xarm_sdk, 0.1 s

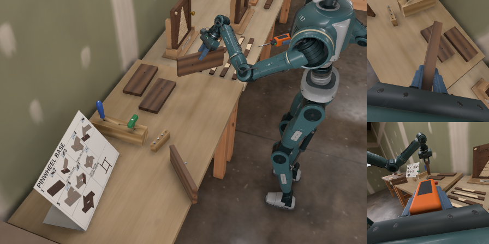R 222 -231 997, 70 71 0, 71 -70 0, 42. L 580 124 1042, 41 40 -82, 70 -72 0, 22. Base. Camera 30 1702 2240, 27 -65 -71, -93 -36 -2
right.set_servo_cartesian([221.7, -231.2, 997.2, 54.3, -89.7, 171.0])
right.set_gripper_position(322)
left.set_servo_cartesian([579.9, 123.9, 1042.0, -179.9, -34.8, 44.1])
left.set_gripper_position(167)
base.move(0.0, 0.0, 0.0)

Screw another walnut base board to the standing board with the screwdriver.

right.set_servo_cartesian([221.3, -231.0, 998.0, 43.4, -89.6, 181.9])
right.set_gripper_position(245)
left.set_servo_cartesian([579.6, 123.8, 1043.2, -180.0, -34.9, 44.1])
left.set_gripper_position(0)
base.move(0.0, 4.1, 0.0)
